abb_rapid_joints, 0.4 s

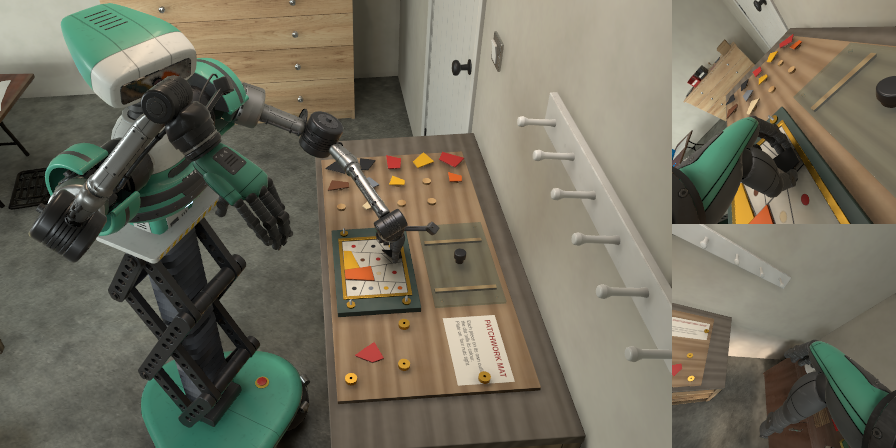R joints 124 44 -71 66 -99 104 -160, 508 -306 639, 0 0 -100, 100 0 0, 96, tips 15 -12 123, 21 106 124, 4 106 125, -13 107 122, -28 104 102. L joints 59 32 -73 69 46 -111 147, 488 291 50, -1 0 -100, 40 -92 -1, 31, tips 15 -23 124, 23 -69 126, 6 -70 126, -10 -41 64, -21 -39 58. Torso joints 389. Base. Camera 1012 -924 1319, -38 65 -66, 88 47 -4
T_ROB_R: MoveAbsJ [124.5,43.8,-71.1,65.7,-99.4,104.1,-159.8], vmax, fine, tool0;
T_ROB_R: g_MoveTo 96.0;
T_ROB_R: Set_thumb [14.9,-12.0,123.1];
T_ROB_R: Set_index [21.1,105.6,124.2];
T_ROB_R: Set_middle [3.9,106.3,125.3];
T_ROB_R: Set_ring [-12.5,106.7,121.6];
T_ROB_R: Set_little [-28.2,104.3,102.2];
T_ROB_L: MoveAbsJ [58.5,31.9,-73.3,68.8,45.7,-111.0,146.8], vmax, fine, tool0;
T_ROB_L: g_MoveTo 31.3;
T_ROB_L: Set_thumb [14.9,-23.3,124.0];
T_ROB_L: Set_index [23.3,-69.5,125.7];
T_ROB_L: Set_middle [6.3,-69.6,125.8];
T_ROB_L: Set_ring [-9.6,-40.7,64.3];
T_ROB_L: Set_little [-21.5,-39.1,58.1];
Set_torso [388.9];
Set_base [0.0,0.0,0.0];

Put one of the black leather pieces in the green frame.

T_ROB_L: MoveAbsJ [58.5,31.8,-73.4,68.5,45.7,-110.9,146.7], vmax, fine, tool0;
T_ROB_L: g_MoveTo 32.1;
T_ROB_L: Set_thumb [14.9,-22.2,124.1];
T_ROB_L: Set_index [23.3,-70.5,125.7];
T_ROB_L: Set_middle [6.3,-70.6,125.8];
T_ROB_L: Set_ring [-9.6,-40.8,64.2];
T_ROB_L: Set_little [-21.3,-39.1,58.5];
